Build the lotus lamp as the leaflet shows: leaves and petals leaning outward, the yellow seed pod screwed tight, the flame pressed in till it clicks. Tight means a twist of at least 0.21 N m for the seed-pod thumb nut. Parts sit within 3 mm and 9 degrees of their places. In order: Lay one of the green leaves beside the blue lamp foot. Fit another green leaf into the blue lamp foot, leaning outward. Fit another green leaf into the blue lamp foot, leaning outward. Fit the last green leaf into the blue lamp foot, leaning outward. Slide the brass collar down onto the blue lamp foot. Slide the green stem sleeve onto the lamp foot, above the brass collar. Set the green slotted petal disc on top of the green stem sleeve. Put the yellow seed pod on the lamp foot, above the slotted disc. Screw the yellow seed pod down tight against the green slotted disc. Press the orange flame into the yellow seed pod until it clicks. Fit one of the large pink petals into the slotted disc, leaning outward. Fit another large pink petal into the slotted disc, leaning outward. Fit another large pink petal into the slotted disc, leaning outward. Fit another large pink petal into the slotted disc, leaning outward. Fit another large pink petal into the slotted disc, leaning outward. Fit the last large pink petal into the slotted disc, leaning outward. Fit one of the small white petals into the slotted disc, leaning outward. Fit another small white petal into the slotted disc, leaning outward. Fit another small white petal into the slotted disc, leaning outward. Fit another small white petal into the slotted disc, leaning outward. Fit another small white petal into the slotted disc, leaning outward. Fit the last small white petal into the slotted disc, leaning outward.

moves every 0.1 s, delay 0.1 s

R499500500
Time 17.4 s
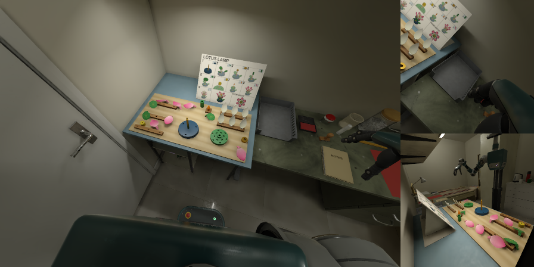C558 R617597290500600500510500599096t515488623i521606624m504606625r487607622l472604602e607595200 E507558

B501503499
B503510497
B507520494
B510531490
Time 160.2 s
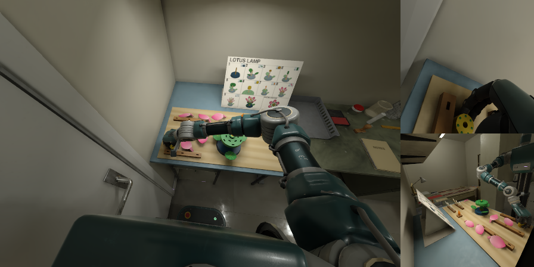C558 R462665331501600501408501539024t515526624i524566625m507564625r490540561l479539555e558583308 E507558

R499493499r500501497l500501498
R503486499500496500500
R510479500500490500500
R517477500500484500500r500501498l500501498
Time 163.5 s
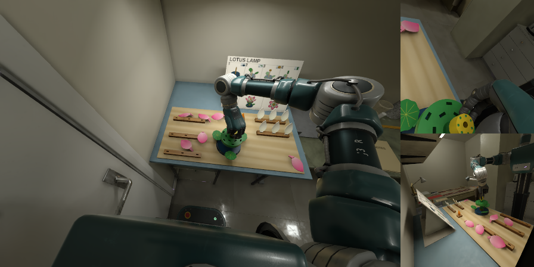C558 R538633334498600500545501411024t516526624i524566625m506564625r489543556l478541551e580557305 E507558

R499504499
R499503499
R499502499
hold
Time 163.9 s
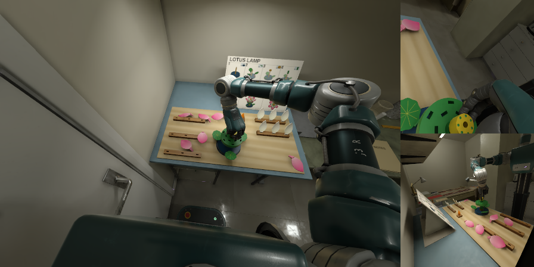C558 R538634334498600500545501411024t516526624i524566625m506564625r489543556l478541551e579558305 E507558

hold
R499502499500522500500e506504496
R498502499500545500500t500515496m501492497
R499502499500556501500i498493498m501493497e524509484
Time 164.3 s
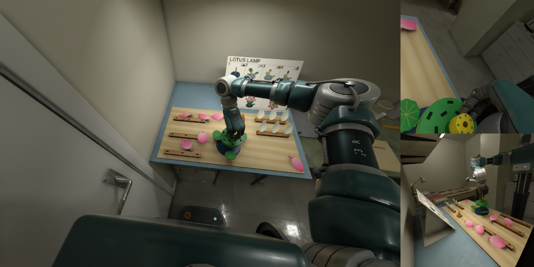C558 R538635335498600500535501406024t515526624i524566625m506564625r489543556l478541551e580559305 E507558

R499501500501557501500
R499501500501557500500t502515496e531505478
R498501500500556500500
R499501500500557501500e536500468
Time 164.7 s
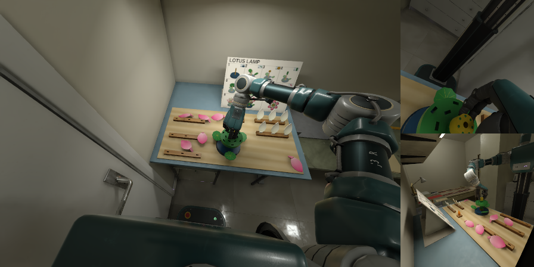C558 R537635335499600502455501411024t514526624i524566625m507564625r489543556l478541551e591562297 E507558

R499501500501557501500
R500501500501557500500
R500501500501555500500t503514497m499493498e528493466
R500501499501549501500
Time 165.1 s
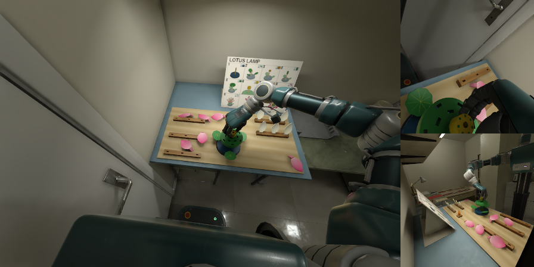C558 R537635336501600503404502472024t514526624i523566625m507564625r489543556l478541551e606561283 E507558

R500501499501541501500e514483481
R500502499501537500500
R499502499500533500500
R499501499500529501500e502484497
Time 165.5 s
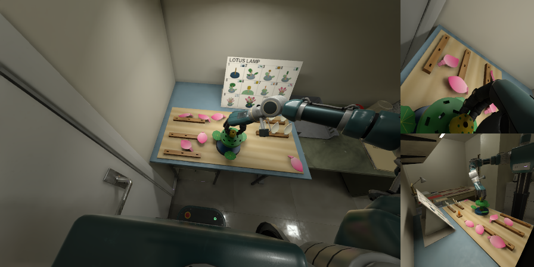C558 R538635336503600502406502535024t515526624i523566625m506564625r489543556l478541551e612554275 E507558

R499501499500527500500
R499501498501526500500
R499502498501529500500t503513497i499494499m500495498
R499502498500534500500t504514496i499493498m500494498
